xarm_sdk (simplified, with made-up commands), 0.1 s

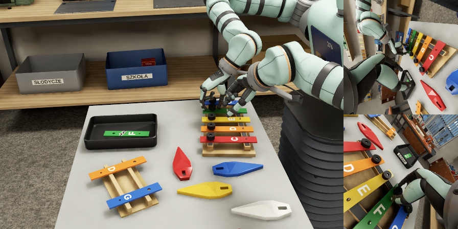R 483 25 848, -1 0 -100, 100 6 -1, 18, tips 13 18 105, 13 60 105, 5 37 59. L 480 212 952, 57 -3 -82, 4 100 0, 23, tips 12 -15 104, 13 -64 105, 6 -37 62. Camera 669 954 1395, -6 -85 -52, -100 9 -4
right.set_servo_cartesian([482.9, 25.3, 848.1, -179.3, 0.0, 93.6])
right.set_gripper_position(191)
right.move_thumb(13.1, 17.7, 104.5)
right.move_index(12.8, 60.3, 105.2)
right.move_middle(5.0, 36.5, 58.6)
left.set_servo_cartesian([480.3, 211.5, 951.6, -179.7, 34.8, 177.6])
left.set_gripper_position(237)
left.move_thumb(12.4, -15.2, 104.2)
left.move_index(12.5, -63.7, 105.4)
left.move_middle(5.6, -37.0, 62.0)

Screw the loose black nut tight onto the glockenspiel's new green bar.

right.set_servo_cartesian([484.0, 23.7, 848.6, -179.6, -0.3, 121.6])
right.set_gripper_position(188)
right.move_thumb(13.3, 17.9, 104.5)
right.move_middle(5.0, 35.5, 61.7)
left.set_servo_cartesian([480.6, 210.2, 951.5, -179.8, 34.7, 177.6])
left.set_gripper_position(239)
left.move_thumb(12.5, -15.1, 104.3)
left.move_middle(5.6, -36.9, 61.4)
